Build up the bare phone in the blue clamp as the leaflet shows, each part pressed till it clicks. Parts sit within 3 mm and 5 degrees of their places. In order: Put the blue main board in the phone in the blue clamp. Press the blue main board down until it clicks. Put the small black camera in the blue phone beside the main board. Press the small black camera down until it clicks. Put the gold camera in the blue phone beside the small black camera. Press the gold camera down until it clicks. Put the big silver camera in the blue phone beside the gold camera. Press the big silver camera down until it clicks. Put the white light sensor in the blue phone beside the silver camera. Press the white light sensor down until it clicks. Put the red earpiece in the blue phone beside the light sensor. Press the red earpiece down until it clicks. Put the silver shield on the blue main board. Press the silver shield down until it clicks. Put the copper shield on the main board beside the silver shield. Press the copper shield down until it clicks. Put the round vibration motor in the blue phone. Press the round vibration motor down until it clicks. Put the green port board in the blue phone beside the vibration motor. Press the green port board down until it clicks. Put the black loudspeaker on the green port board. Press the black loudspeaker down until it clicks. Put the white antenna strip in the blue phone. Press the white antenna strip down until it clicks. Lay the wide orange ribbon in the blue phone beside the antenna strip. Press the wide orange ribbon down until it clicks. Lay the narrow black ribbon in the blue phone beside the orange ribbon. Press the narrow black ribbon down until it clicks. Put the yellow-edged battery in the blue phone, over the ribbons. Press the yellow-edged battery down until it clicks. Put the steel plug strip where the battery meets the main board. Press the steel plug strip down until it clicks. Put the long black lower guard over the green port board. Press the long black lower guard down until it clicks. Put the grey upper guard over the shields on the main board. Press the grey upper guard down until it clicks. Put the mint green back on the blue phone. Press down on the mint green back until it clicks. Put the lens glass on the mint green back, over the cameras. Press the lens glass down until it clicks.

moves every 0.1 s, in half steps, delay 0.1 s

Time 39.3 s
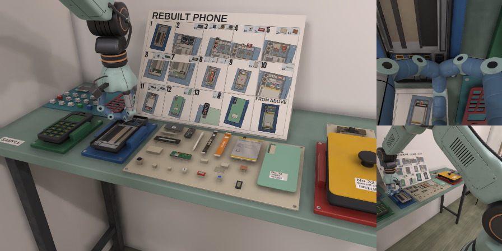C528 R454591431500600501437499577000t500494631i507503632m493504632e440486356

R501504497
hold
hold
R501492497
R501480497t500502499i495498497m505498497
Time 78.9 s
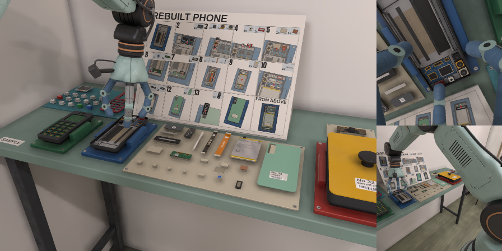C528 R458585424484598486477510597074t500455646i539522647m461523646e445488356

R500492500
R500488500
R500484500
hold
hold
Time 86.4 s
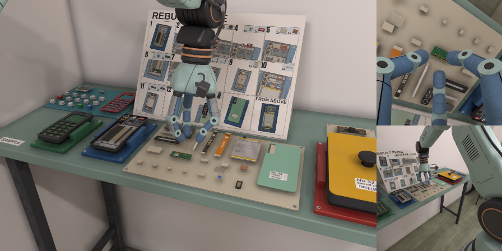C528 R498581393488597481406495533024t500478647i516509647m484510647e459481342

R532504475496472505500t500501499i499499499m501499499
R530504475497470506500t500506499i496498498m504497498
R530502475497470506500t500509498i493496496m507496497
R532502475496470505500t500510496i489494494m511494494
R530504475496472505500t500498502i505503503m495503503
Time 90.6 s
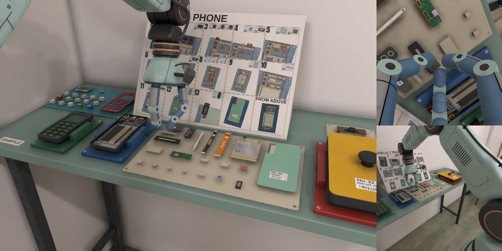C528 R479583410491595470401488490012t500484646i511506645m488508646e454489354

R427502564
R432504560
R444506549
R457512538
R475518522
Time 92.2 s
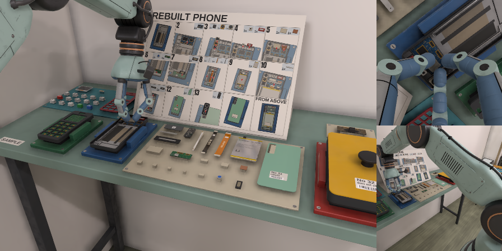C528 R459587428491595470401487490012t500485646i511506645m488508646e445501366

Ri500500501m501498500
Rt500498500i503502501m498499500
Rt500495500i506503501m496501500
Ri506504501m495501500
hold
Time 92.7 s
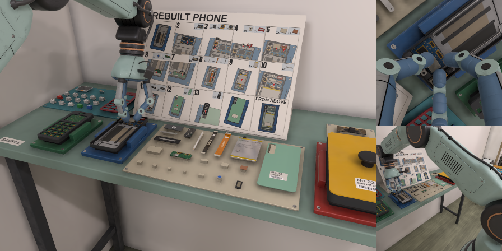C528 R459587427491595470401487490018t500482646i514508646m485509646e445501366

hold
hold
Rm498502501
R500494500506502503500m497502501
R502482499515504512500
R501472497521506519500m499501501
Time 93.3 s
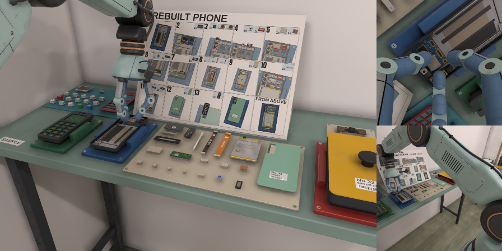C528 R459586428488596474402485490024t500481646i517510647m482510647e445500365

R499468498524506521500m501500500
R494472501524506521500
R488484502524506519500
R487494505516504514500
hold
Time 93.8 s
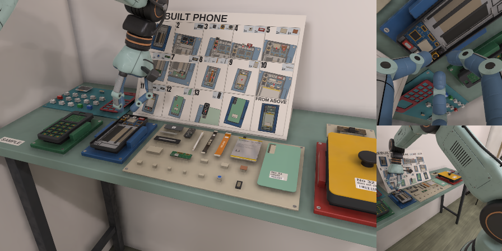C528 R457580428470595496405470491024t500481646i517510647m483511647e448489356

hold
hold
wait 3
R497500499
hold
hold
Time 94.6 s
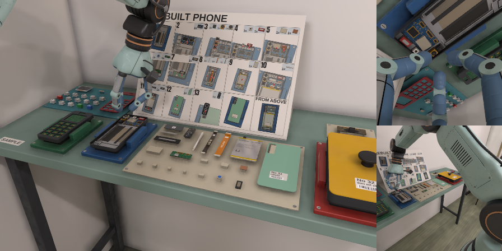C528 R456580429469595497406468491024t500481646i517510647m483511647e448488355

hold
R500510500
R500520500
R500526500
R499526498
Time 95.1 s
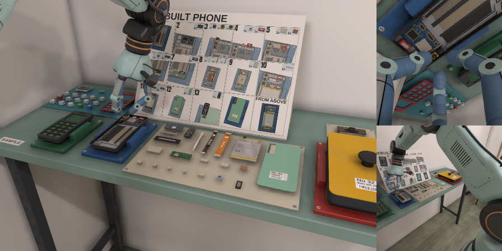C528 R456583429469595497406468491024t500481646i517510647m483511647e449489355

R500520500
R500512500
R500506500
hold
Rt500499501
hold
Rt500498501
R500502500500496500500t500498501
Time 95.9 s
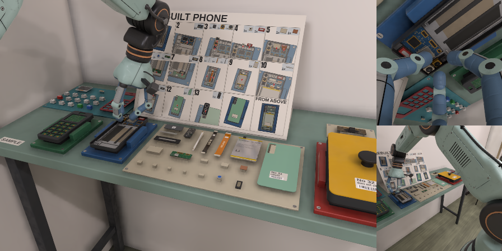C528 R456587429469595497406468491023t500481646i517510647m483511647e449490356

R499502498500490500500
R499502498500488500500t500497501
R501502497500486500500
R501502497500486500500
R500502500500488500500
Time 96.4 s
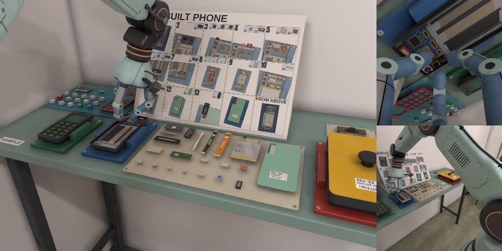C528 R456586428469595494407469482024t500481646i517510647m483511647e449491357

R500502500t500497502
R500502500499498503500
R500500500t500496502
R500500500500500500500
R500496500
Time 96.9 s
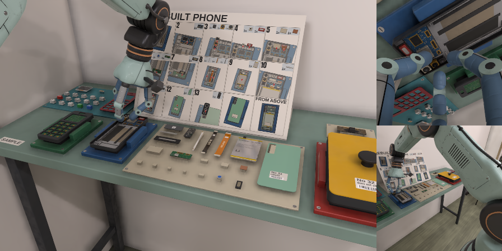C528 R456586428469595492408468477024t500481647i517510647m483511647e449492358

R500492500
R500488500t500498500
R500486500t500502499
R500490500
hold
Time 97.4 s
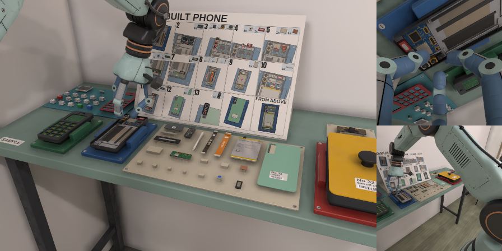C528 R456584428469595493408468477026t500478648i517510647m483511647e449491357

hold
R500502500
R500506500
R500510500
R500510500
R500510500
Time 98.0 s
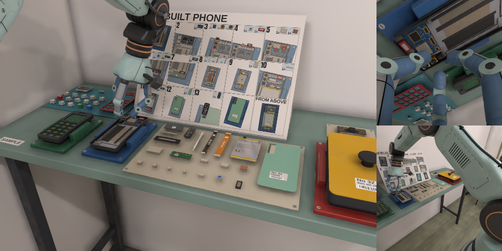C528 R456585428469595493408468477025t500479647i517510647m483511647e449491357

R500512500
R501512502
R501512502
R500514500
R500518500
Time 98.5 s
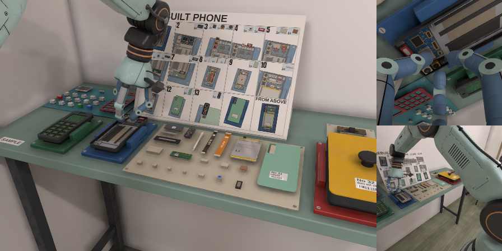C528 R456587428469595493408469477023t500482646i517510647m483511647e449492358

R497520499498498501500t500496502
R496522500t500494503
R495526498t500492504
R495528498t500490505
R499500503500500500500t500487506m500499500
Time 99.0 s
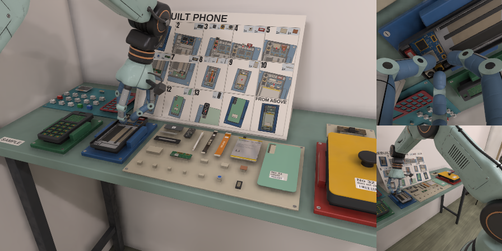C528 R458588428470595493408469477020t500487643i517510647m483511647e450493358

Rt500485507
R498504501t500486506
Rt500487505
Rt500487505
Rt500486505
R500508500
R500498500t500485505
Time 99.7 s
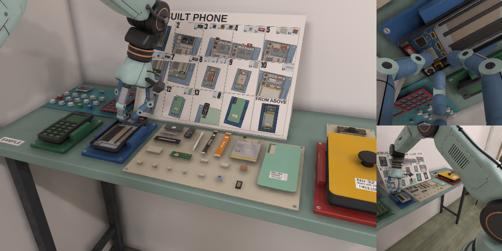C528 R457587429471595493408470476022t500483646i517510647m483510647e449492358

R500488500
R500488500
hold
Rt500503499
Rt500506498
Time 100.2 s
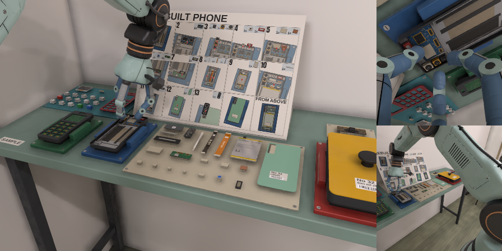C528 R457585428470595493408470476031t500470650i517510647m483510647e449491357

R502498499t500508497
R502488499501500497500t500507498
R504480495501500493500t500505498
R515480485502500483500
R526484476505500475500
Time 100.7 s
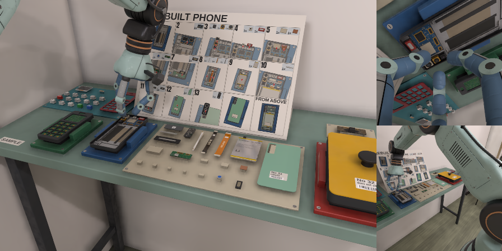C528 R458582428474596494406474476025t500479647i517510647m483510647e448490356

R529486474508500471500
R527490475506500472500
R521494480504500478500
R516496487503500485500
R508498494502500490500
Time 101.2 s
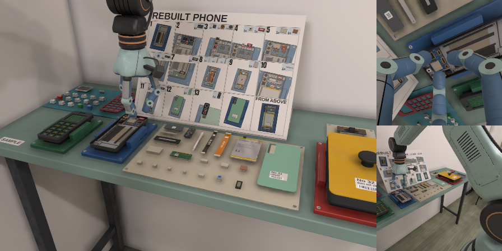C528 R466580422497600499403497476024t500480646i517510647m483510647e444479348

hold
R500500500
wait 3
Rt500497501i503501501m497502501
Rt500482506i516509505m485509505
Rt500464506i535520505m466520505
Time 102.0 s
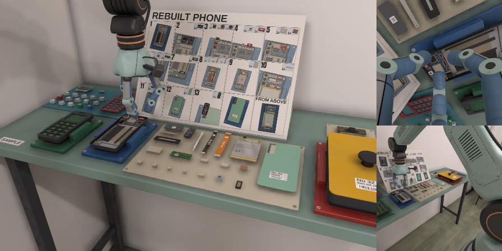C528 R467579421500600500403500476028t500478647i519511647m481511647e443478347

Rt500447500i546526500m455526500
Rt500458495i539522495m461522495
Rt500474494
hold
hold
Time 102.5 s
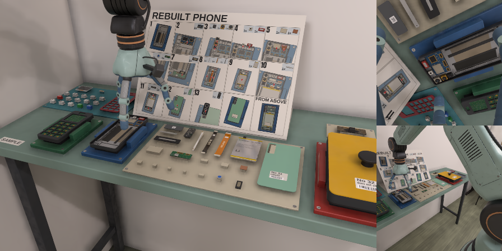C528 R467579421500600500403500476142t500420648i569540648m431539648e443478347

hold
hold
R508500494500502500500t500512500i490495500m510495500
R515500490500504500500
R523502484500508500500t500510499i491495499m509495499
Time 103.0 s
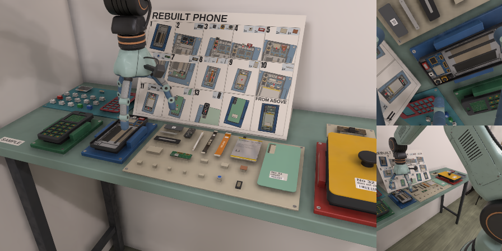C528 R468579420500600500403500477134t500425648i565538648m435537648e443478347

R530502480500510500500t500506499i492495499m508495499
R538502474500512500500t500506500i491495500m509495500
R547504469500514500500t500505500i490494500m510494500
R551504464500516500500t500506500i490494500m510494500
R555502463500516500500t500507500i490494500m510494500
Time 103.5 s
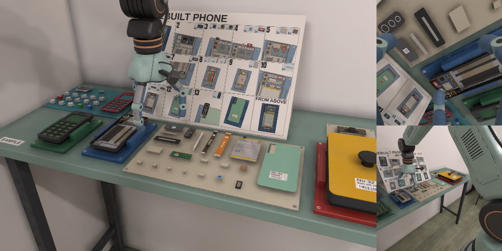C528 R478580413500600500401500488105t500436647i551529647m449529647e447477344

R555502463500516500500t500508500i490494500m510494500
R557504462500516500500t500508500i490494497m510494497
R557504462499518498500t500508500i490494493m510494493
R557502462499518498500t500509500i490494490m510494490
R557502462500518500500t500508500i489494489m511494489
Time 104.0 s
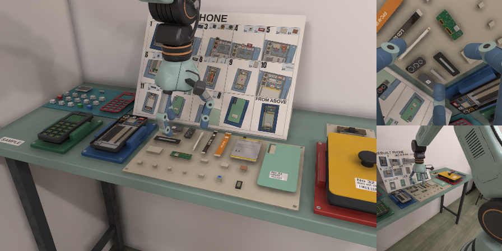C528 R493581403500600500400500504072t500448647i535520642m465520642e452476339

R555504463500516500500t500512493i490494492m510494492
R557504462499516498500t500512490i491495496m509495496
R557504462499518498500t500512488i492495499m508495499
R555502463500518500500t500511492i489494500m511494500
R553502464500516500500t500509496i495497500m505497500
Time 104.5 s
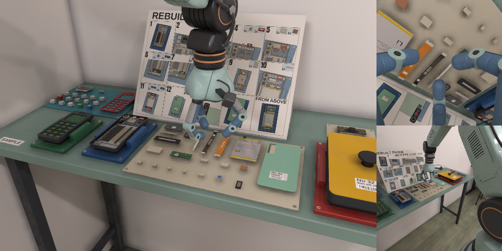C528 R509582392500600500402500520038t500467636i521512633m480512633e458476336

R550502465500514500500t500507498i495497499m505497499
R544504468499512498500t500505499i497498499
R538506474499512498500t500504500
R534508478500510500500t500507500
R526512484500508500500
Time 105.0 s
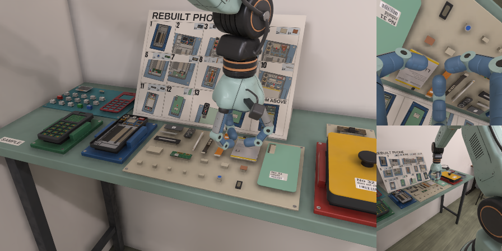C528 R521583384500600500406500533021t500477633i514508632m486508632e464478334

R517516489t500506499
R508516494500502500500t500500499i499500499m501499499
R501514497t500502499i496498498m505497498
R500508500t500501500i499500500m501499500
Rt500504499i496498498m504498498
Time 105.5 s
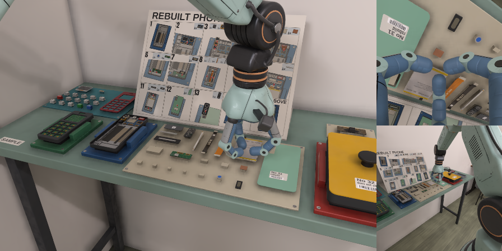C528 R524587382499600500407499536014t500483632i512507631m488507631e467480334

Rt500499500i502501501m498501501
Rt500500501
R500502500t500500501i503501502
R500512500
R500524500
R501532502
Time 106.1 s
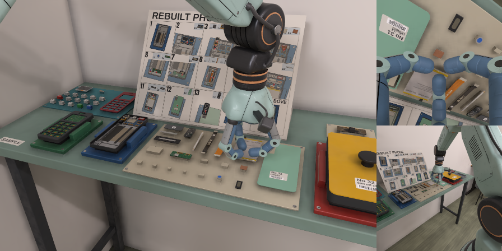C528 R524588382500600500407500536014t500484632i513507632m487507632e468480334

R501536502499500498500
R500530500
R498522501
R500512500
hold
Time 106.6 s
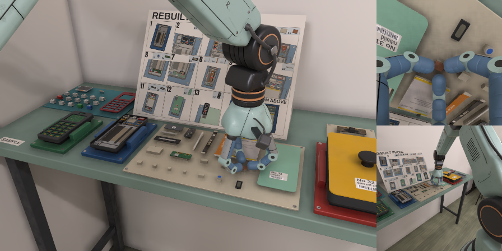C528 R525596382500600500407500536015t500485632i513507633m487507632e470483336

Rm499501501
hold
Rt500503500i497499500m502499501
Rt500501500i498499499m501499500
Rt500501500i498499499
Rt500501499i498499499m501499499
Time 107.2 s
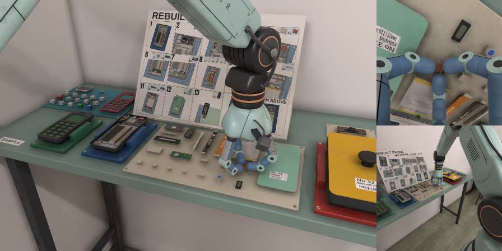C528 R525596382500600500407500536012t500486632i512507632m488507632e470484336

hold
hold
Rt500501500
hold
hold
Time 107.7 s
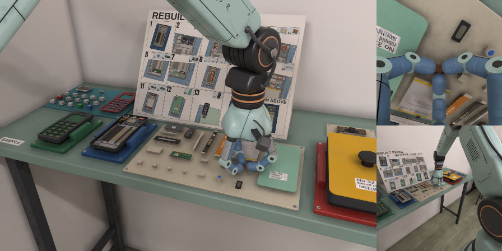C528 R525596382500600500407500536011t500486632i511506632m488507632e470484336

R498484501
R492468506
R471462522
R448464538
R430478552
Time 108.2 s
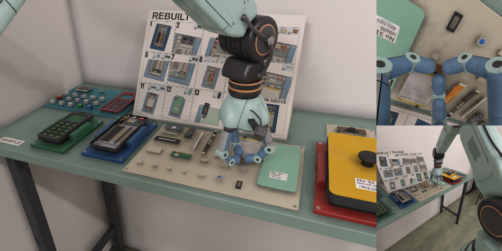C528 R522591384501600500407500536011t500486632i511506632m488507632e467481336

R419492562
R415500566499500503500
R413500567
R414500565
R413500563
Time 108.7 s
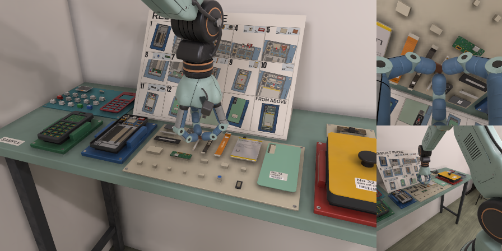C528 R500588401500600499407501535011t500486632i511506632m488507632e457479341

R412500566
R414500565501498502500
R419500562
R426500556
R436504546
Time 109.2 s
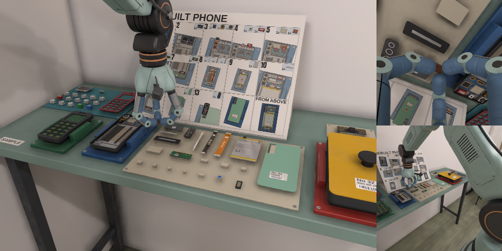C528 R476588418500600499406500535011t500486632i511506632m488507632e448482349

R449508537
R470514525
R488520511
R496512502
hold
